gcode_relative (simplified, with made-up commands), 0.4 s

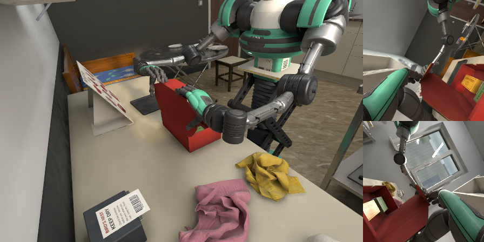R 553 -140 991, 28 74 -61, -31 67 67, 96, tips 15 -12 123, 20 110 122, 4 105 125, -12 106 121, -27 100 104. L 571 108 995, 21 -77 -61, 37 64 -68, 96, tips 15 11 123, 20 -106 124, 4 -105 125, -12 -106 122, -28 -103 102. Base. Camera 857 562 1298, -42 -73 -54, -84 54 -8

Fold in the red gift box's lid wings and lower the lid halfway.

T1 G91 G1 X0.4 Y0.2 Z-0.9 A0.0 B0.0 C0.0 S90.1
T1 M100 (index) 0.5 -5.0 1.3
T2 G91 G1 X-0.2 Y0.0 Z-1.3
T2 M100 (index) 1.6 -0.1 0.7
